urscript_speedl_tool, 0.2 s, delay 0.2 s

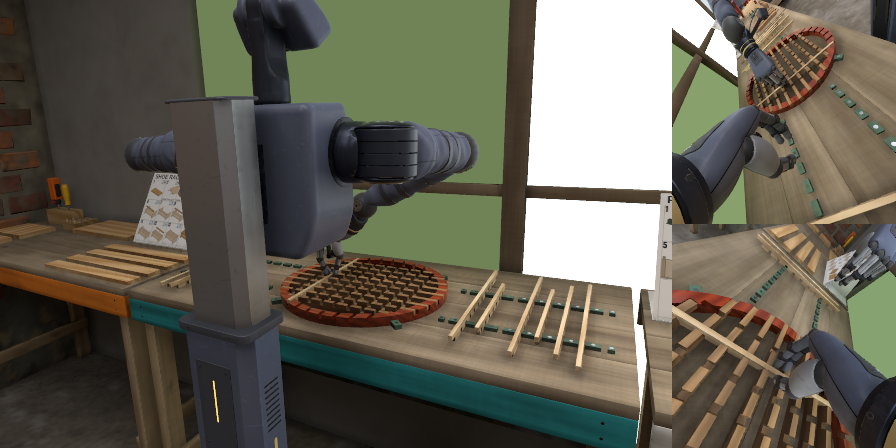R -34 450 1310, -1 100 -2, -87 0 49, 10, tips 15 33 124, 24 58 126, 6 59 125, -9 40 59, -20 38 54. L -264 356 1478, 0 100 0, -86 0 50, 24, tips 14 -27 124, 24 -66 126, 6 -66 125, -9 -40 66, -22 -39 59. Base. Camera 1269, -1 23 97, 100 4 0

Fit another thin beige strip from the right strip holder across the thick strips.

speedl(in_tool([-0.001, -0.040, 0.001, 0.00, 0.00, 0.00]), a=5) # right
rq_move(196) # right
set_thumb([0.000, 0.000, 0.000]) # right
set_index([0.000, -0.005, -0.005]) # right
set_middle([0.000, 0.000, 0.000]) # right
set_ring([0.000, 0.000, 0.007]) # right
set_little([0.000, 0.000, 0.000]) # right
speedl(in_tool([0.000, 0.000, 0.000, 0.00, 0.00, 0.00]), a=5) # left
rq_move(191) # left
set_thumb([0.000, 0.000, 0.000]) # left
set_index([0.000, 0.000, 0.000]) # left
set_middle([0.000, 0.000, 0.000]) # left
set_ring([0.000, 0.000, 0.000]) # left
set_little([0.000, 0.000, 0.000]) # left
set_base([0.000, 0.000, 0.00])
